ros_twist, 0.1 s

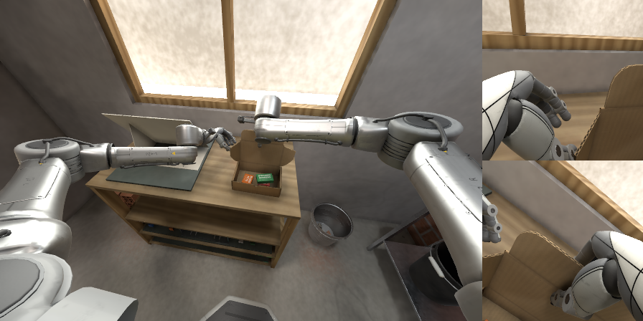R 716 34 968, -3 0 -100, 100 1 -3, 0, tips 17 44 134, 19 57 134, 5 57 134, -12 56 131. L 723 165 932, 15 -63 -76, -99 -10 -11, 33, tips 15 -27 134, 25 -76 136, 6 -76 135, -11 -77 131. Base. Head 10 43. Camera 136 16 1398, 72 13 -68, 18 -98 0

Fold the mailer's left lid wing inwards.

right_twist: {linear: {x: 0.000, y: 0.000, z: 0.000}, angular: {x: 0.00, y: 0.00, z: 0.00}}
right_gripper: {position: 0.000}
right_thumb: {thumb_x: -0.018, thumb_y: -0.007, thumb_z: 0.008}
right_index: {index_x: 0.000, index_y: 0.000, index_z: 0.000}
right_middle: {middle_x: 0.000, middle_y: 0.000, middle_z: 0.000}
right_ring: {ring_x: 0.000, ring_y: 0.000, ring_z: 0.000}
left_twist: {linear: {x: -0.073, y: -0.115, z: -0.003}, angular: {x: 0.00, y: 0.00, z: 0.00}}
left_gripper: {position: 0.036}
left_thumb: {thumb_x: 0.000, thumb_y: 0.000, thumb_z: 0.000}
left_index: {index_x: 0.000, index_y: 0.000, index_z: 0.000}
left_middle: {middle_x: 0.000, middle_y: 0.000, middle_z: 0.000}
left_ring: {ring_x: 0.000, ring_y: 0.000, ring_z: 0.000}
cmd_vel: {linear: {x: 0.000, y: 0.000}, angular: {z: 0.00}}
head: {pan: 0.00, tilt: 0.00}
